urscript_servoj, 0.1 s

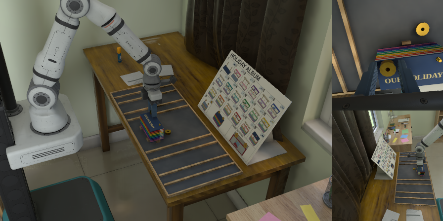R joints 18 20 123 0 38 165, 465 -132 87, 0 0 -100, -6 -100 0, 31. Torso joints 396. Camera -32 -1389 1112, 32 73 -60, 92 -40 1
servoj([0.3144, 0.3419, 2.1408, -0.0012, 0.6614, 2.8859])
rq_move(182)
set_torso([0.396])

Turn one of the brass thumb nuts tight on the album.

servoj([0.3141, 0.3417, 2.1383, -0.0018, 0.6652, 2.7684])
rq_move(166)
